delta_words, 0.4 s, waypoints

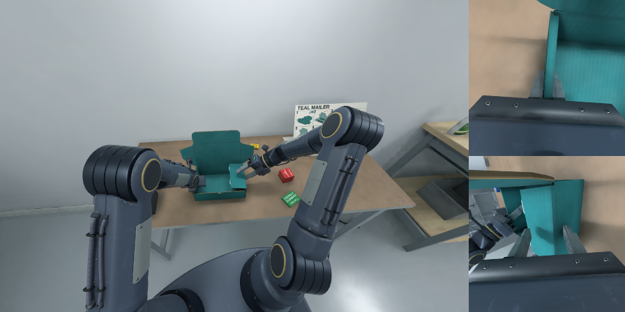R 41 609 456, -76 65 -5, 65 76 5, 56. L -191 680 443, -4 90 43, 100 1 8, 9. Base. Head -20 46. Camera 699, 0 73 69, 100 0 0

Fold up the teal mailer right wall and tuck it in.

R left 12 down 17 near 2 tipaway 1 tipright 27 close 3 L right 1 down 5 away 2 tipaway 1 close 2 B500500500
